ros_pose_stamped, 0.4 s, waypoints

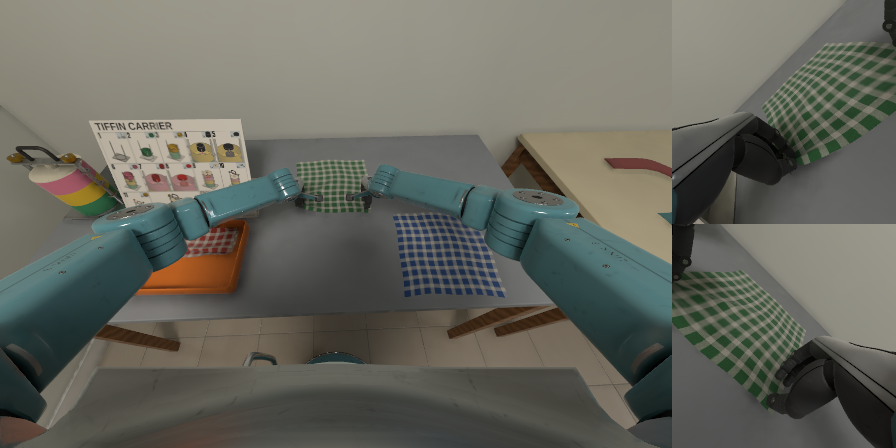R 622 -101 30, 0 0 -100, 100 3 0, 23, tips 15 28 124, 21 66 125, 4 66 125. L 618 122 24, 0 0 -100, -100 -8 0, 0, tips 18 -44 122, 23 -58 125, 5 -50 122. Base. Head 0 55. Camera 127 0 611, 57 0 -82, 0 -100 0
right_pose: {position: {x: 0.6225, y: -0.1009, z: 0.0303}, orientation: {x: -0.697, y: -0.717, z: -0.001, w: 0.001}}
right_gripper: {position: 0.0225}
right_thumb: {thumb_x: 0.0154, thumb_y: 0.0281, thumb_z: 0.1242}
right_index: {index_x: 0.0213, index_y: 0.0657, index_z: 0.1249}
right_middle: {middle_x: 0.0038, middle_y: 0.0656, middle_z: 0.1250}
left_pose: {position: {x: 0.6176, y: 0.1223, z: 0.0240}, orientation: {x: 0.736, y: -0.677, z: 0.000, w: 0.000}}
left_gripper: {position: 0.0000}
left_thumb: {thumb_x: 0.0181, thumb_y: -0.0440, thumb_z: 0.1221}
left_index: {index_x: 0.0229, index_y: -0.0576, index_z: 0.1250}
left_middle: {middle_x: 0.0046, middle_y: -0.0504, middle_z: 0.1223}
base: {forward: 0.0000, left: 0.0000, turn_left: 0.000}
head: {pan: 0.001, tilt: 0.961}

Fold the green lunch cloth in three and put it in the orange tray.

right_pose: {position: {x: 0.6215, y: -0.0989, z: 0.0299}, orientation: {x: -0.697, y: -0.717, z: -0.001, w: 0.001}}
right_gripper: {position: 0.0232}
right_thumb: {thumb_x: 0.0158, thumb_y: 0.0281, thumb_z: 0.1245}
right_index: {index_x: 0.0212, index_y: 0.0661, index_z: 0.1249}
right_middle: {middle_x: 0.0038, middle_y: 0.0659, middle_z: 0.1249}
left_pose: {position: {x: 0.6177, y: 0.1219, z: 0.0254}, orientation: {x: 0.737, y: -0.676, z: -0.001, w: 0.000}}
left_thumb: {thumb_x: 0.0185, thumb_y: -0.0673, thumb_z: 0.1102}
left_index: {index_x: 0.0198, index_y: -0.0379, index_z: 0.1160}
left_middle: {middle_x: 0.0048, middle_y: -0.0468, middle_z: 0.1204}
base: {forward: 0.0000, left: 0.0002, turn_left: 0.000}
head: {pan: 0.001, tilt: 0.960}
